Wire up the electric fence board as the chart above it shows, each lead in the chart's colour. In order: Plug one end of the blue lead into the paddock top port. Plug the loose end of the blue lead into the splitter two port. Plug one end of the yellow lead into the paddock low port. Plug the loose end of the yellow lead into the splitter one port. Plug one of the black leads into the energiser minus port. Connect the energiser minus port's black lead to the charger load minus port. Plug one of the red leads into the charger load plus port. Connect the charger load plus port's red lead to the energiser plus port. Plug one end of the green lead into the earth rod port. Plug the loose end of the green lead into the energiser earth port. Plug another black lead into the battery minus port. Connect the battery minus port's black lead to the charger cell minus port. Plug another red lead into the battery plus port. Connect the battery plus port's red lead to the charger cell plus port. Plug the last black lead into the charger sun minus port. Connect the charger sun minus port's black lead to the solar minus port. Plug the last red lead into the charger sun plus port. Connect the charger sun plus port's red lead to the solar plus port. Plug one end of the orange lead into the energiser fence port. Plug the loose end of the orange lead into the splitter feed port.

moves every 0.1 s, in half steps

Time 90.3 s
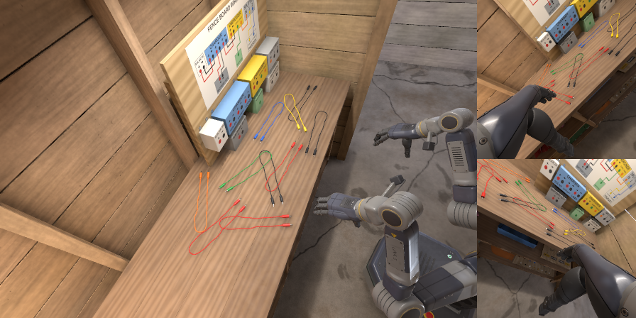C554 R621710398500600500422500562096t515488623i521606624m504606625r487607622l472604602e655706325 L552689326500600500578500438096t515512623i521394624m504394625r487393622l472396602e579701267

R504498501 L504498501
R504496501 L504494501
R503488499e500490500 L504486500e500490500
R503478499e500478500 L503476499e500480500
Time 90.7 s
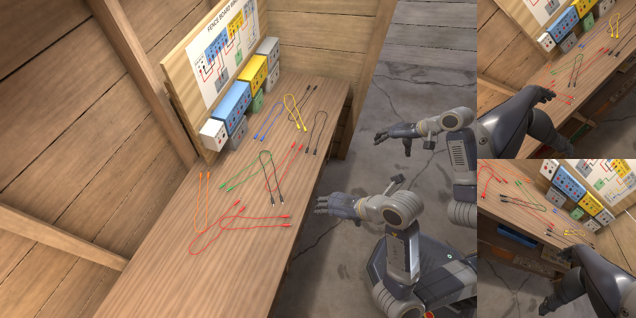C554 R621708397500600500422500562096t515488623i521606624m504606625r487607622l472604602e655705325 L552687326500600500578500438096t515512623i521394624m504394625r487393622l472396602e579700267

R504466500e500468500 L503466499e500470500
R504458501e499462504 L504458501e499462502
R504450501e499454504 L504448501e499452502
R502450501e499454502 L504450501e500454500
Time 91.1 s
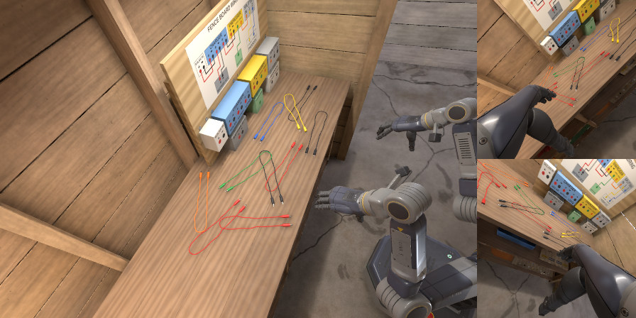C554 R621699398500600500422500562096t515488623i521606624m504606625r487607622l472604602e654696326 L552677326500600500578500438096t515512623i521394624m504394625r487393622l472396602e579691267

R503456499e500458500 L504456500e500460500
R503460499e499462502 L503460499e500462500
R503462499e499464502 L503462499e500464500
R504464501e499466502 L504464501e500466500
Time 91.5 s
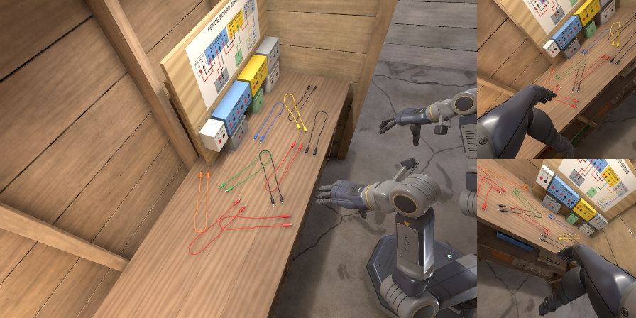C554 R621690397500600500422500562096t515488623i521606624m504606625r487607622l472604602e654687326 L552669326500600500578500438096t515512623i521394624m504394625r487393622l472396602e579682267

R504468501e500468500 L504466501e500468500
R504466501e500468500 L504464501e499468502
R503468499e500468500 L504466500e499470502
R503466499e499468502 L504466500e500468500
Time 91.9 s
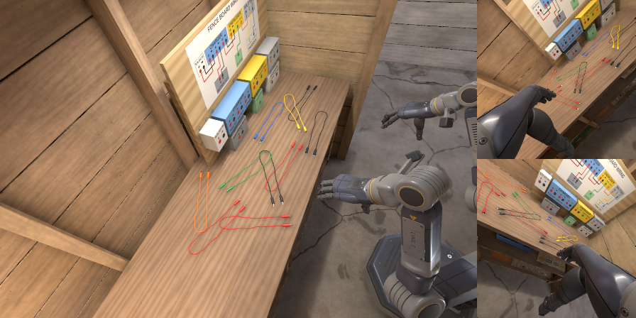C554 R621683397500600500422500562096t515488623i521606624m504606625r487607622l472604602e654680326 L552662326500600500578500438096t515512623i521394624m504394625r487393622l472396602e579675267

R504468500e499470502 L503468499e500470500
R504468501e499472502 L502468501e498470499
R504464501e500466500 L504464501e498466499
R504458501e500458500 L504456501e500460500
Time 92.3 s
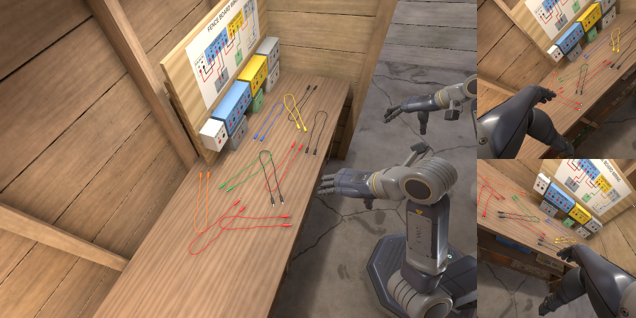C554 R621675398500600500422500562096t515488623i521606624m504606625r487607622l472604602e654673326 L551654326500600500578500438096t515512623i521394624m504394625r487393622l472396602e579668267

R504464500e500464500 L504462500e500464500
R503464499e500466500 L504462500e499466502
R503462499e500464500 L504462500e500466500
R504464501e499466502 L504464501e500466500
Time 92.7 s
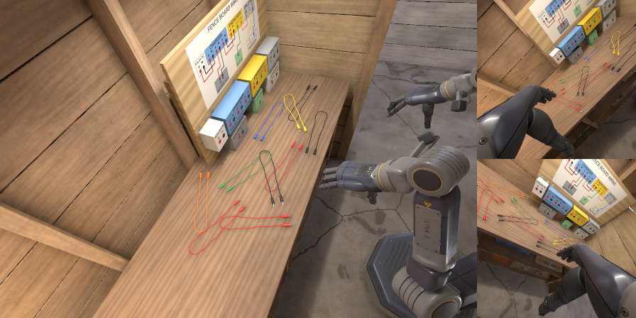C554 R621667397500600500422500562096t515488623i521606624m504606625r487607622l472604602e654665326 L552646326500600500578500438096t515512623i521394624m504394625r487393622l472396602e579660267

R504466501e499468502 L504466501e500468500
R504468501e499470502 L504468500e498470499
R504470500e501468498 L504468500e498470499
R504474500e501470496 L503472499e499472497
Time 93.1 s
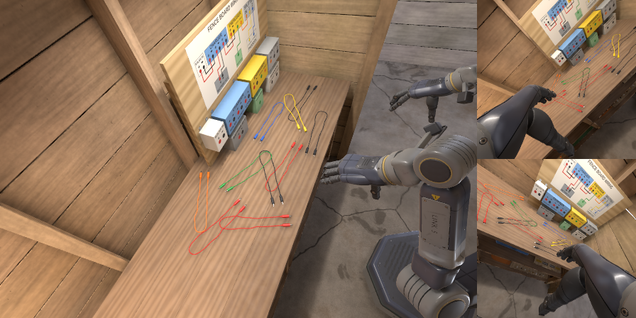C554 R621661398500600500422500562096t515488623i521606624m504606625r487607622l472604602e654658326 L552640326500600500578500438096t515512623i521394624m504394625r487393622l472396602e579653267

R504482500e501482496 L504480500
hold
R502498501
hold
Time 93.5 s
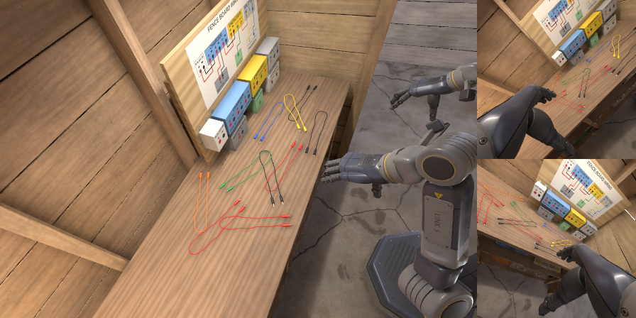C554 R621659397500600500422500562096t515488623i521606624m504606625r487607622l472604602e655655325 L552638326500600500578500438096t515512623i521394624m504394625r487393622l472396602e579650267

hold
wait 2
Ri499500500m500491500r500498500
Ri497500500m500470494r500475500l501490505 L502498501
Ri495500500m501447474r501445484l504460505
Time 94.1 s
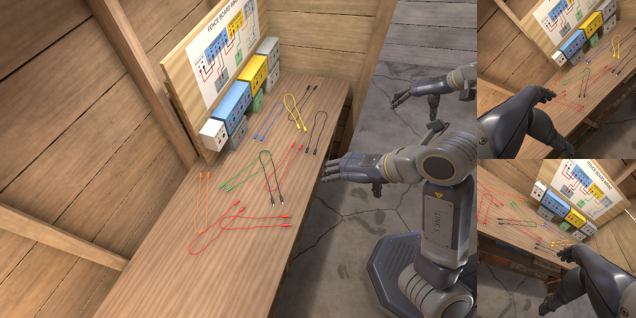C554 R621659397500600500422500562096t515488623i520606624m504594625r487600622l472603603e655655325 L552638326500600500578500438096t515512623i521394624m504394625r487393622l472396602e579650267

Ri495500500m502449453r502441459l507438484
Rm502470457r503461446l506448457
Rr501487462l503475456
Rr501498484l500497475
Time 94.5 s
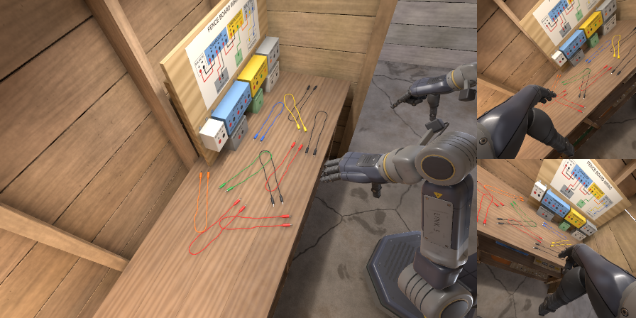C554 R621659397500600500422500562072t515488623i515605624m506544577r490540571l479538570e655655325 L551638326500600500578500438096t515512623i521394624m504394625r487393622l472396602e579650267

Rm500499498r500500495l500500493
Rr500500498l501500498
Rl501500498 B502499501
Rl501500498 B507496502
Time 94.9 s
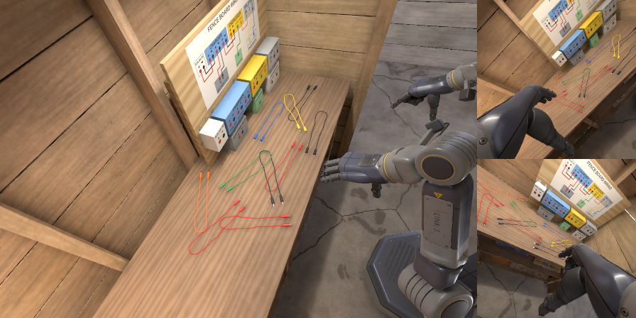C554 R621659397500600500422500562072t515488623i515605624m506543575r490540566l479538562e655655326 L551638326500600500578500438096t515512623i521394624m504394625r487393622l472396602e579650267

B515493504
Rl500500498 B522489506
B528486508
B534482510
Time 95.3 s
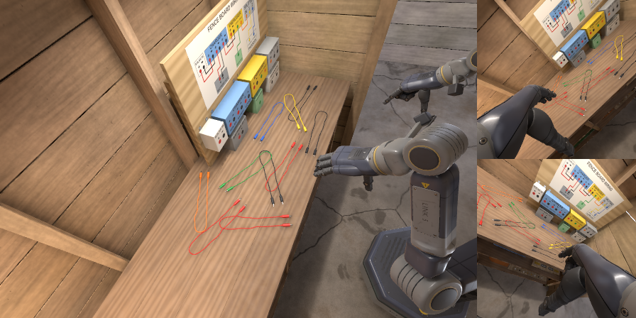C554 R615659405500600500420500561072t515488623i515605624m506543575r490540566l479538560e650655334 L547638332500600500580500439096t515512623i521394624m504394625r487393622l472396602e575650274

B540480512
Rl500501500 B545478513
B548476514
B552474515
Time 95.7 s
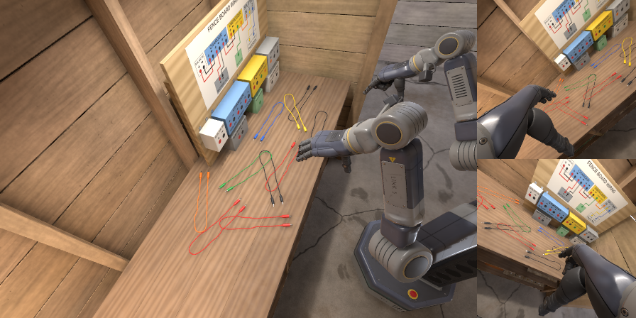C554 R603659421500600500418500557072t515488623i515605624m506543575r490540566l478539560e640655351 L537638345500600500582500442096t515512623i521394624m504394625r487393622l472396602e568650288

B555473516
B557472517
B557472517
B558472517
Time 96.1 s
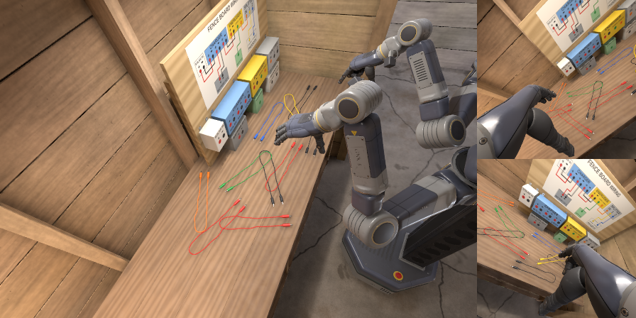C554 R585659441500600500415500553072t515488623i515605624m506543575r490540566l478539560e627655373 L524638362500600500585500447096t515512623i521394624m504394625r487393622l472396602e558650306

B557472516
B556472516
B553473516
B550475515
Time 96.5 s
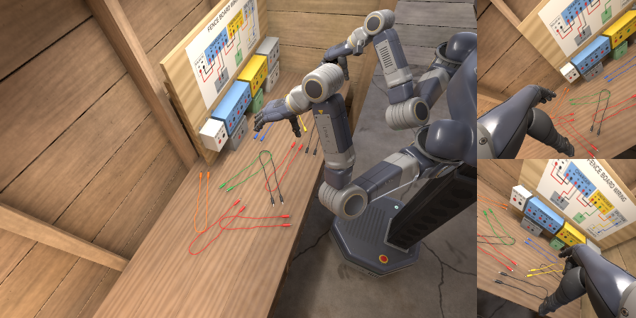C554 R567659459500600500413500549072t515488623i515605624m506543575r490540566l478539560e612655393 L510638378500600500587500451096t515512623i521394624m504394625r487393622l472396602e546650323

B546477514
B542479512
L505498498 B537482511
B531485509
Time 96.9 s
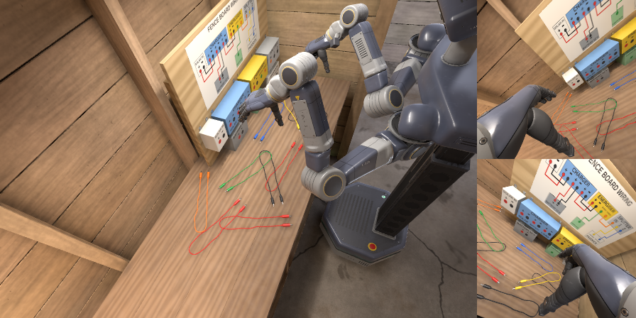C554 R553659473500600500411500546072t515488623i515605624m506543575r490540566l478539560e600655408 L499638389500600500589500454096t515512623i521394624m504394625r487393622l472396602e537650336

B524488507
B518491505
B511494503
hold
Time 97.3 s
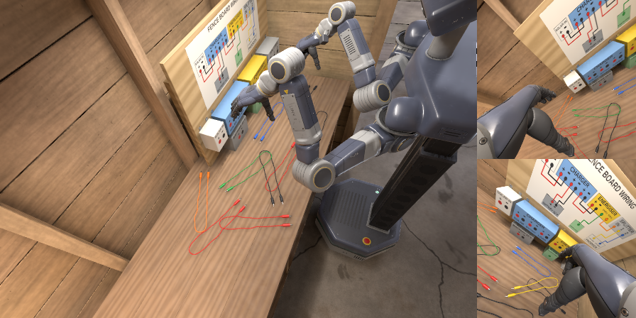C554 R546659479500600500410500544072t515488623i515605624m506543575r490540566l478539560e595655415 L493638394500600500590500456096t515512623i521394624m504394625r487393622l472396602e533650342

hold
hold
hold
hold
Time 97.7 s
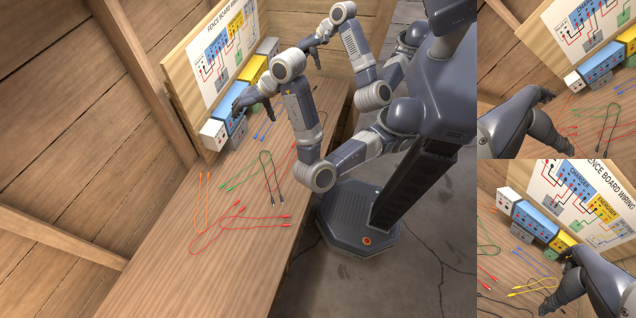C554 R547659478500600500410500544072t515488623i515605624m506543575r490540566l478539560e595655415 L494638393500600500590500456096t515512623i521394624m504394625r487393622l472396602e533650342

hold
hold
hold
hold
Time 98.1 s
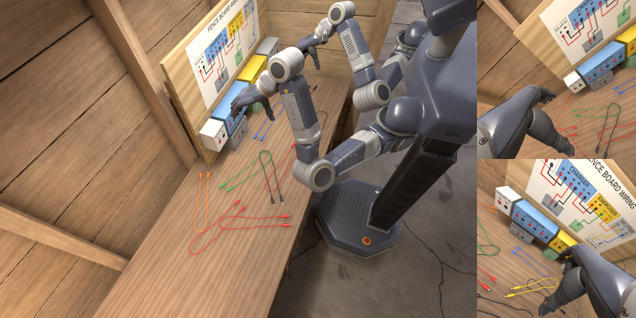C554 R546659479500600500410500544072t515488623i515605624m506543575r490540566l478539560e594655416 L493638394500600500590500456096t515512623i521394624m504394625r487393622l472396602e533650342

hold
hold
hold
hold
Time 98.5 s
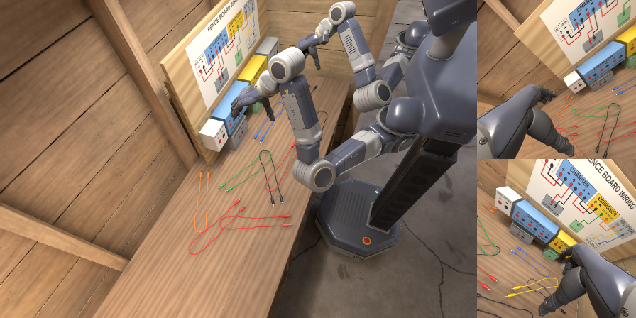C554 R546659479500600500410500544072t515488623i515605624m506543575r490540566l478539560e595655415 L494638394500600500590500456096t515512623i521394624m504394625r487393622l472396602e533650342

hold
Re493510506
Re483522515
Rt500501500i500498501e478530523
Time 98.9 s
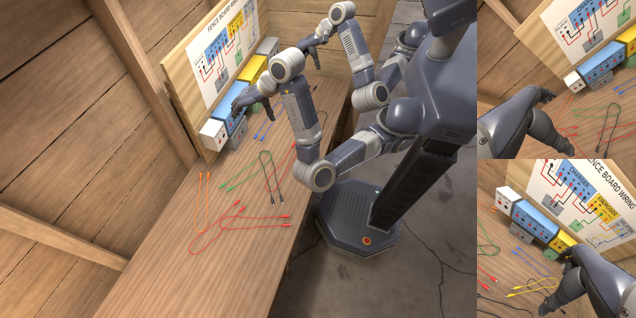C554 R546659479500600500410500544072t515488623i515605624m506543575r490540566l478539560e593657417 L494638394500600500590500456096t515512623i521394624m504394625r487393622l472396602e533650342

R511500489497500501500t500509502i500485502
R525500471495500502500t500511501i500483499e526500474
R530522458492502503500t500514500i500487497e552498452
R525556454489504506500t500512495i500490487e555536455
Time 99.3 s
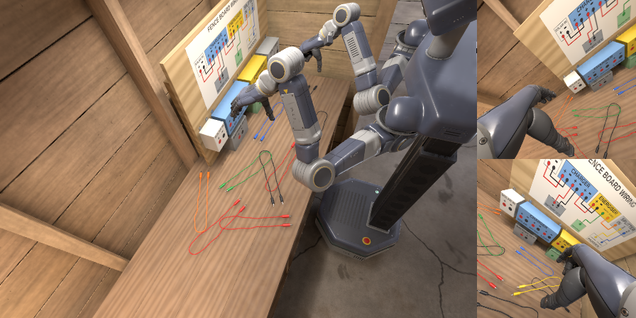C554 R550661473499600497411500545051t515499624i515588624m506543575r490540566l478539560e597659413 L493638394500600500590500456096t515512623i521394624m504394625r487393622l472396602e533650342

R512590460488504508500t500511489i501489484e548578472
R497610469486504507500t500512484i501490487
R491620475486504507500t500510487i501490494
R490620477486504507500t501513492i501490499
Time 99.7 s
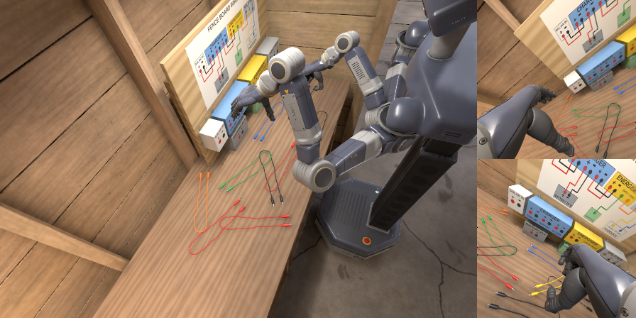C554 R549684465493599487412500547029t516515610i516575608m506543575r490540566l478539560e609678408 L493638394500600500590500456096t515512623i521394624m504394625r487393622l472396602e533650342

R491620475486502507500t501510497
R490620477486502507500t502511499i501495500
R476616484485504509500t500502499i500497498m500500499
R457610495485504509500t500509496i502487494m500500497r500501498l501500498
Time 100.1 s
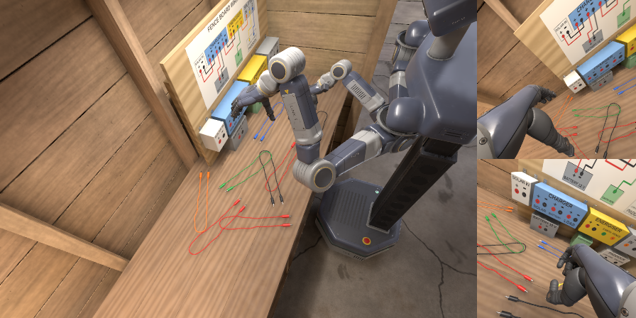C554 R545710460487596477413500549013t517527607i517567608m506543574r490540566l478539560e622696411 L494638394500600500590500456096t515512623i521394624m504394625r487393622l472396602e533650342

R433598510485504509500t500499500i500498500m500501500r500501500l501500500
R414580526485504509500t501501501m500500501
R401564536485504509500t501503500i500498501m500500501r500499500l500499500e433504538
R396554540487504510500t500501500i499502501m500500501r500499500e423494542
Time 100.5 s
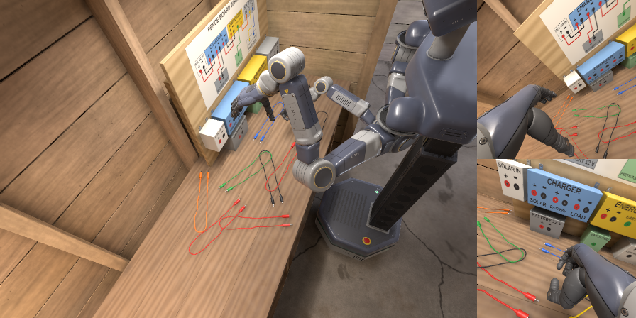C554 R528728464481592467414501552009t518529606i518563607m506543574r490540566l479539560e615702418 L493638394500600500590500456096t515512623i521394624m504394625r487393622l472396602e533650342

R393548541487504510500i500502501e421490550
R392546543487504510500t500498501r500500501e423490557
R404546539489504511500l500500501e433492559
R423548531492502510500e448494554
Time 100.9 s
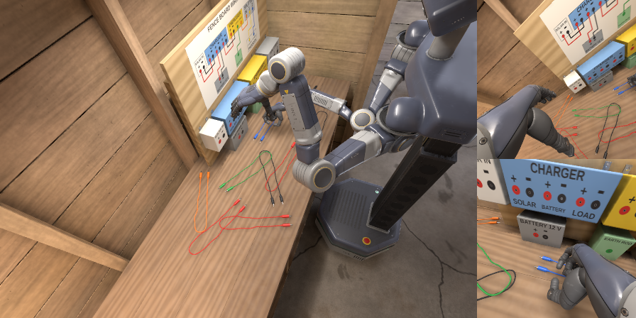C554 R505740472475587459416501554010t517529606i518565608m506544574r490540566l479538559e599700430 L494638394500600500590500456096t515512623i521394624m504394625r487393622l472396602e533650342

R449544520495502507500
R477536510
R495522502501500503500
R502508501
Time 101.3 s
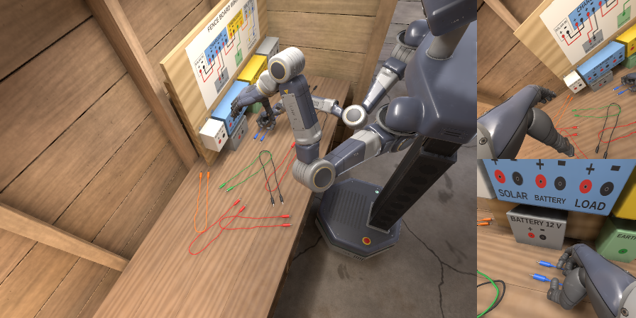C554 R498748474472586457416501555010t517529606i518565608m506544574r490540566l478539560e596701435 L494638394500600500590500456096t515512623i521394624m504394625r487393622l472396602e533650342

hold
R502498501
hold
hold
